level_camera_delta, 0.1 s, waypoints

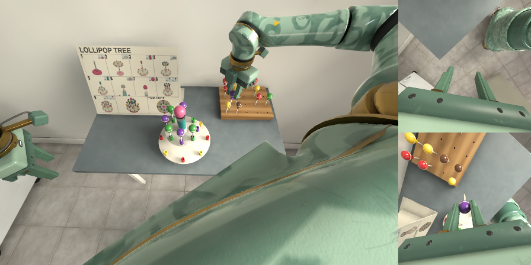R 124 424 415, 1 100 1, 69 0 -73, 24. L -396 405 134, 0 100 0, 57 0 -82, 48. Base. Head -33 60. Camera 638, 0 86 51, 100 0 0

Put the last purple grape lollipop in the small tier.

R378489407500499501476 L500500501501500499500 B500500500 E501500
